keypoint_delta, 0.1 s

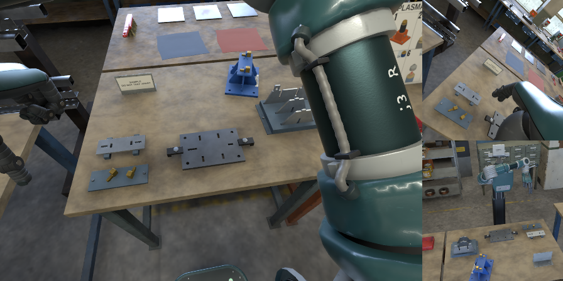R -240 220 165, 0 100 0, -17 0 99, 96, tips 15 -12 123, 23 106 124, 6 106 125, -10 40 67, -21 38 62. Base. Head -10 54. Camera 555, 0 81 59, 100 0 0

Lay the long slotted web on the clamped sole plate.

R502502505497497492500504492t500500500i500500500m500500500r500500499l501501499 B500500500 E500500
